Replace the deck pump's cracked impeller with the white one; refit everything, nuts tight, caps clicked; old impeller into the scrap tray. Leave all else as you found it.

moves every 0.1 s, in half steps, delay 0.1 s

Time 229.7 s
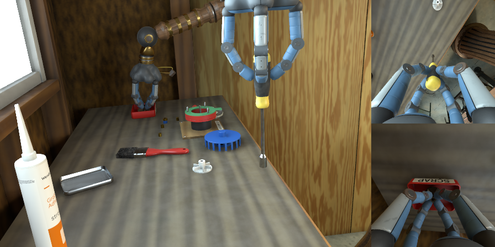C519 R448601613483598505436492423012t500484678i516500678m499516678r484499678e561502622 L535534413500600500521500598026t500523677i522500678m500477678r479500678e611443343

Rt500499500i501500500m500501500r499500500 Lt501484491
Rt500499500i502500500m500502500r499500500 Lt501484491
Rt500498499i502500499m500502499r498500499 Lt501484491
Rt500497499i503500499m500502499r498500499 Lt501484491
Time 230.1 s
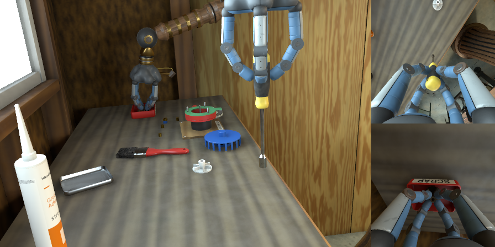C519 R448601613483598504436493423017t500481678i518500678m500518678r482499678e560502622 L535535413500600500521500598026t500523677i522500678m500477678r479500678e611443343

Rt500496500i503500500m500504500r497500500 Lt501484491
Ri504500501r497500501 Lt502484491
Rt500498501m500503501r497501501 Lt502484491m501524485
Rm500502501 Lt502484491
Ri502500501m500502501 Lt502484491
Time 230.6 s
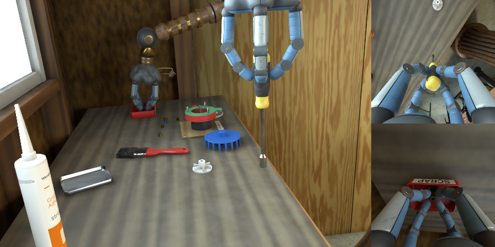C519 R448601613483598505436493423026t500477679i523500679m500523679r477500679e560502622 L535535413500600500521500598026t500523677i522500678m501477678r479500678e611443343

Rt500499500r499500500 Lt502484491
Rr499500500 Lt502484491
Lt502484491
Lt502484491
R503490498 Lt502484491
R503478498 Lt502484491
R504468499 Lt502484491
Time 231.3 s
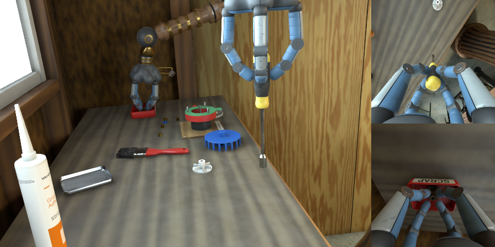C519 R448600613483598505436493423027t500476679i524500679m500523679r477500679e561502622 L535535413500600500521500598026t500523677i522500678m501477678r479500678e611443343

R504460499 Lt502484491
R508458487 Lt502484491
R517460463e499482508 Lt502484491
R527466436499500498500e499486506 Lt502484491
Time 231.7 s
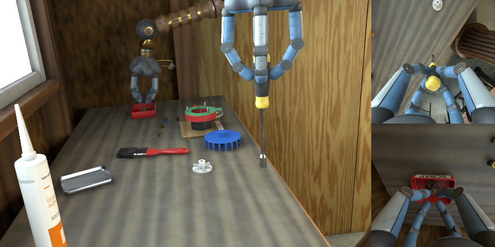C519 R450591609483598505436492423027t500476679i524500679m500523679r477500679e562498626 L535535413500600500521500598026t500523677i522500678m501477678r479500678e611443343

R535472415e498494501 Lt502484491
R539480404499500496500e494500492 Lt502484491
R541486400e489504485 Lt502484491
R540490399499498496500e486502481 Lt502484491
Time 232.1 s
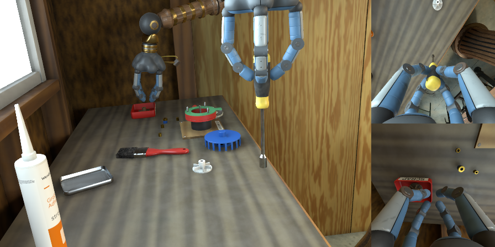C519 R457587589484599505436493424027t500476679i524500679m500523679r477500679e563497628 L535535413500600500521500598026t500523677i522500678m501477678r479500678e611443343

R541492400496498495500e483504477 Lt502484491
R541492400496500495500e481506474 Lt502484491
R541494400498500494500e479508468 Lt502484491
R541494400e476508463 Lt502484491
